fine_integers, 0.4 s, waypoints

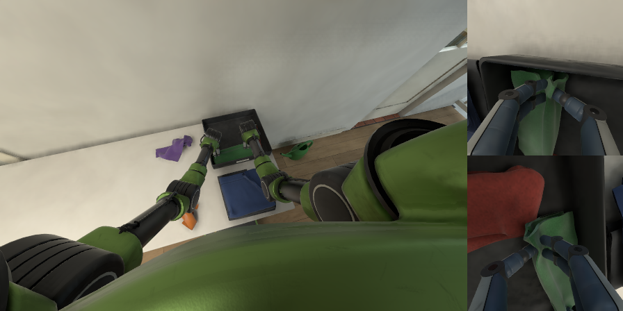R 561 -228 53, -21 0 -98, -96 20 20, 2, tips 0 -19 144, 12 0 147, -12 1 146. L 561 -29 50, -21 0 -98, 98 -2 -21, 2, tips 0 16 144, 12 -4 147, -12 -3 146. Base. Camera 95 -17 955, 42 -11 -90, -26 -97 0
56143,-22844,5262,18844,-22979,-1979,229,0,-1876,14368,1152,22,14651,-1151,104,14567,56150,-2933,4991,-21281,-20891,2232,249,0,1599,14409,1152,-401,14710,-1151,-320,14608,0,0,0

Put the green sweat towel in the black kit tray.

57278,-22912,4951,18718,-22731,-2166,0,0,217,13467,1152,-1768,13643,-1151,-1422,13717,57308,-2909,4556,-21126,-20745,2583,0,0,-590,13378,1152,1542,13633,-1151,1369,13713,-10,20,1
